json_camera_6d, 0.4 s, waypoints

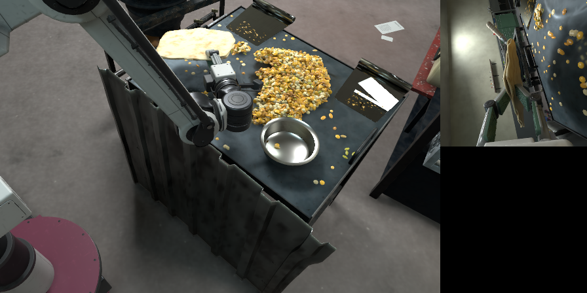R -28 -256 997, -27 -70 66, -1 69 72, 7. Camera 825, 5 -57 -82
{"arm": {"position": [-0.028, -0.256, 0.997], "rotation": [0.963, -0.192, 0.191, -0.006, 0.690, 0.724], "gripper": 0.007}}

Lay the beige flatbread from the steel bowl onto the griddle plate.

{"arm": {"position": [-0.029, -0.216, 1.044], "rotation": [0.961, -0.194, 0.196, 0.007, 0.726, 0.688], "gripper": 0.005}}
